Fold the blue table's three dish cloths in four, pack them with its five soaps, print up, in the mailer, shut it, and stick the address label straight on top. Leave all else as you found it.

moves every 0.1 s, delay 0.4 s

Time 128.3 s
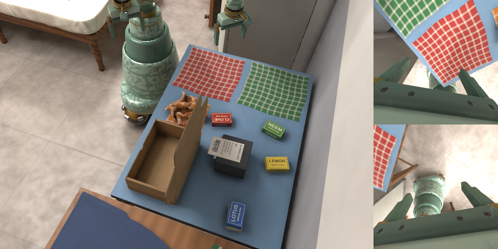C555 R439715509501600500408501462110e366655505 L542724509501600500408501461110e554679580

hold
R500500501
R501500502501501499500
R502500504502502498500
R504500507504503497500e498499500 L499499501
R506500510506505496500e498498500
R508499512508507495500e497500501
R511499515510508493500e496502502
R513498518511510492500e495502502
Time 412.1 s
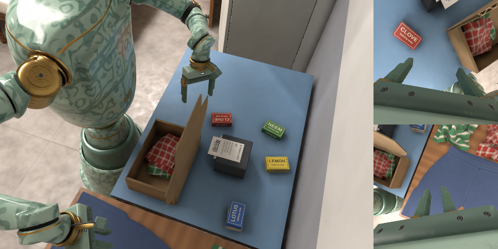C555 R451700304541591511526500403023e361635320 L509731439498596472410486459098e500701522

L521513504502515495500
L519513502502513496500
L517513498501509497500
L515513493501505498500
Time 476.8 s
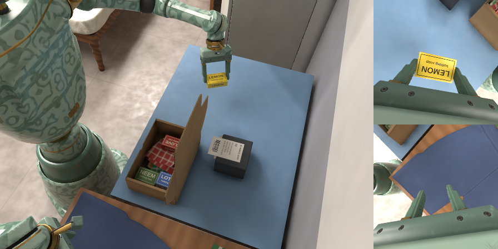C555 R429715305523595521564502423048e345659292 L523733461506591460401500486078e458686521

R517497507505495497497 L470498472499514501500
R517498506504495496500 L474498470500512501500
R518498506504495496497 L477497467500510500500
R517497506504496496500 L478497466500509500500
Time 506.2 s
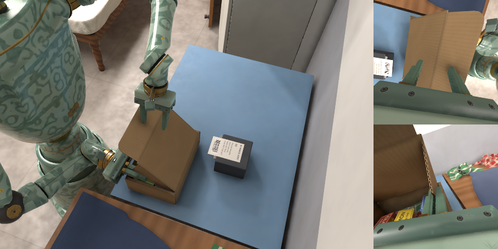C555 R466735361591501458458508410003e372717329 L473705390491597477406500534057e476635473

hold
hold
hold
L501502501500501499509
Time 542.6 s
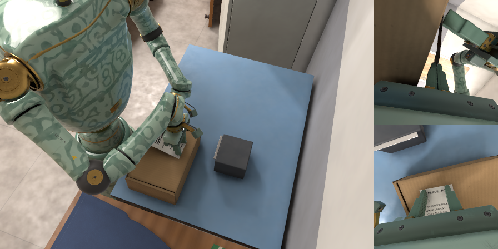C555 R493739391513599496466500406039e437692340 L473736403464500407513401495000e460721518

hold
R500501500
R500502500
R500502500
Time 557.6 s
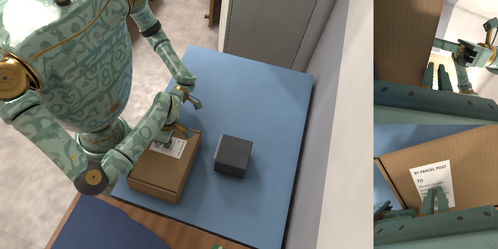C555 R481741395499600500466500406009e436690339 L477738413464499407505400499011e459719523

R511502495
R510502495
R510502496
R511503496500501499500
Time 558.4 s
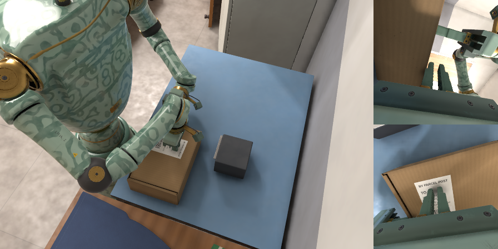C555 R489741392499600501466500406009e439689340 L477738413464499407505400499011e459719523

hold
hold
hold
hold
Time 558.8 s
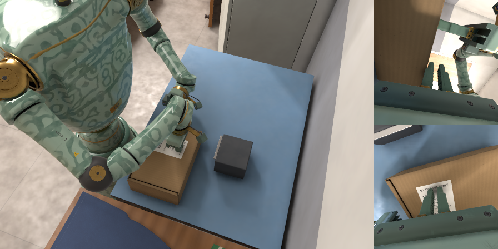C555 R491741391499600501466500406009e439689341 L477738413464499407505400499011e459719523

R500504499
R499504500
R498504500499500500500
R497504500
R498503500 L499501500
R498501500 L500499501
R498499500500500500500 L500496501
R498496500 L500494502
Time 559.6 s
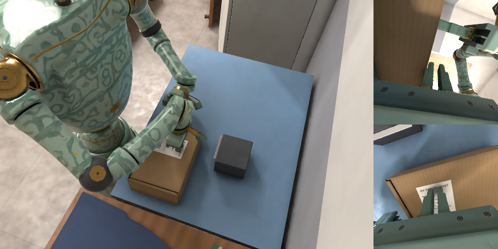C555 R491741391500600500465500406009e439689341 L477738413464499407505400499011e459719523

R497491497 L501493505
R495488493 L503494508
R493485489 L505494513
R491482485 L506494518
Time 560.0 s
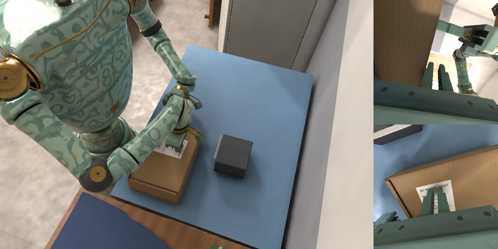C555 R491741391500600500465500406009e439689340 L477737413464499407505400499012e460719523

R491480484 L506494520
R491480484 L507495519
R491481484 L507495519
R491482484 L507495519
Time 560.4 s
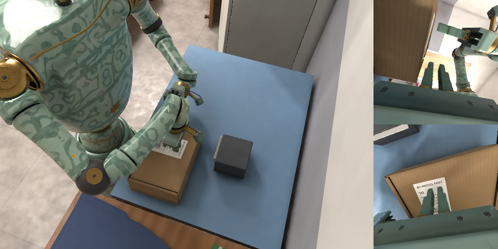C555 R489736388500600500465500406009e438685337 L479734416464499407505400499012e460716527

R492485487e493491489 L505496515
R494489491e495495493 L503497511
R497494496 L501498506
hold
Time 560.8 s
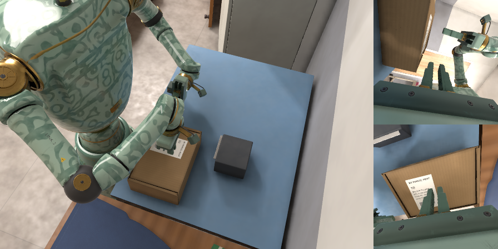C555 R485728381501600500466500406009e435679329 L482732425464499407505400499012e461712533

hold
hold
R497499495500500500540 L501498501501500499540
R492497490500499499540 L503497504502501499540
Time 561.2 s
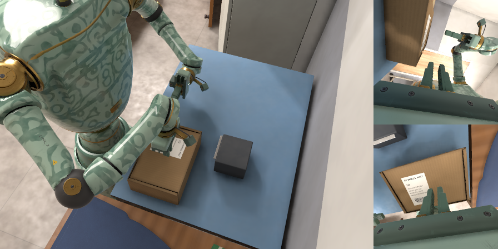C555 R482723377500600500466500406009e432676325 L483731430464499407505400499012e461709536

R485495482500498498540 L505494508503501498540
R480493476499498498540 L507492510504501497540
R477491472499498498540 L508491511505501497540
R476491471499497497523e464498481 L509490512506502497527
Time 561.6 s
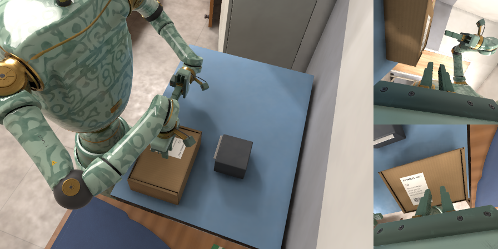C555 R481722375501600499466500406049e430676324 L484730431464501407504400497045e462708537

R476491471500497497500e461499482 L509490513506502497500
R476491470499497498500e461496483 L509490513505501497500
R476491470499497498500 L509490512505501497500
R476491470499497498500 L509490512505502496500
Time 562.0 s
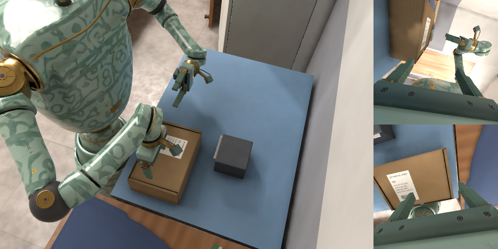C555 R473719365505600498469500405109e421674317 L487727435463508408500400491107e465703541

R476491470499497498500 L508490513505502496500
R475491471499497497500 L509490513505501497500
R475491471499497497500 L509490513505501497500
R476492470499497498500 L509490512505502497500
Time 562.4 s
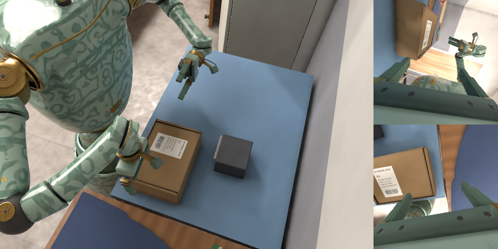C555 R461715350510600498474500403110e399671308 L492722441461519410494402482110e472693547

R477492471500497498500 L509491512505502497500
R479492473500498498500 L508492511505501497500
R484493480499498498500 L505493509503501498500
R489495487 L504496506502501499500
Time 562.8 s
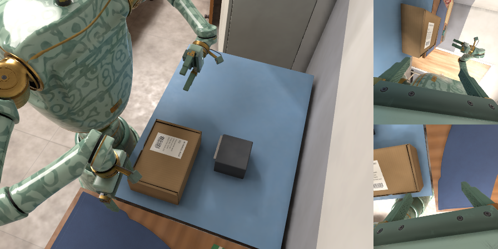C555 R452711339514599497478500402110e384668306 L496718446461527412489404475110e474686550

R495498494 L503498503
R499500498500500500500
hold
hold
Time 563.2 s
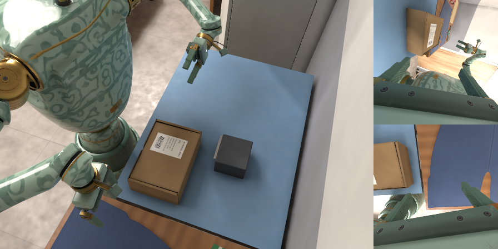C555 R444708329517599497482500402110e367662307 L499715451460534415485406470110e477679553

hold
hold
hold
hold
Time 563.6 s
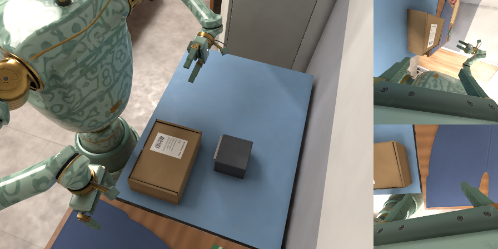C555 R443708328517599497482500402110e365661307 L499714451460534415485406469110e477678553

hold
hold
hold
hold
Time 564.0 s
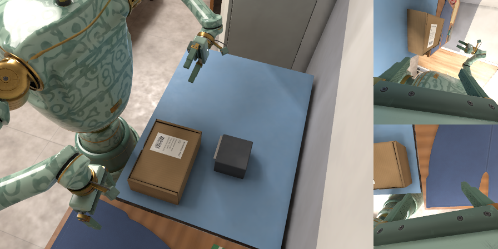C555 R443708328517599497482500402110e365661307 L499714451460534415485406469110e477678553

hold
hold
hold
hold
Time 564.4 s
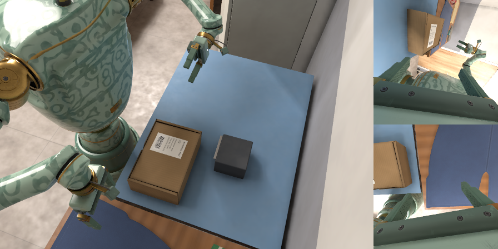C555 R443708328517599497482500402110e365661307 L499714451460534415485406469110e477678553

done
